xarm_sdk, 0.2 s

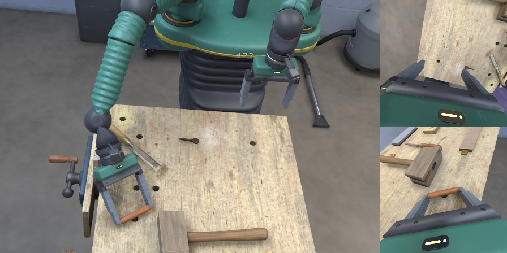R 699 -344 20, 60 38 -71, 53 -85 0, 89. L 474 8 226, 0 0 -100, 0 -100 0, 110. Camera 1463 -377 1158, -68 13 -72, 7 99 12
right.set_servo_cartesian([699.0, -344.2, 20.3, -179.8, -44.8, 32.1])
right.set_gripper_position(687)
left.set_servo_cartesian([473.7, 7.6, 225.8, -179.9, 0.1, 0.0])
left.set_gripper_position(850)

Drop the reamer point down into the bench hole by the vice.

right.set_servo_cartesian([699.3, -343.4, 20.2, -179.8, -44.8, 32.1])
right.set_gripper_position(764)
left.set_servo_cartesian([473.6, 7.6, 225.7, -179.9, 0.1, 0.0])
